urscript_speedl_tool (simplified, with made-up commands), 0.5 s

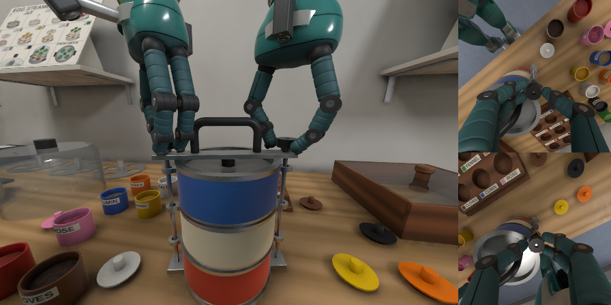R 73 31 198, 1 100 0, 81 -1 -58, 20, tips 0 -19 146, 12 19 147, -12 18 147. L -82 29 190, -1 100 0, -66 -1 75, 21, tips 0 20 145, 12 -18 147, -12 -19 147. Base. Head 9 14. Camera 230, 0 25 97, 100 0 0

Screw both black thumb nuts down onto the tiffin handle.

right: speedl(in_tool([0.005, 0.003, -0.001, 0.00, 0.00, 1.36]), a=5)
right: rq_move(253)
right: set_thumb([0.000, 0.018, -0.008])
right: set_index([0.000, -0.012, -0.005])
right: set_middle([0.000, -0.012, -0.006])
left: speedl(in_tool([-0.002, -0.002, 0.001, 0.00, 0.00, 1.38]), a=5)
left: rq_move(251)
left: set_thumb([0.000, -0.017, -0.006])
left: set_index([0.000, 0.011, -0.005])
left: set_middle([0.000, 0.011, -0.004])
set_base([0.000, 0.000, 0.000])
set_head([0.00, 0.00])
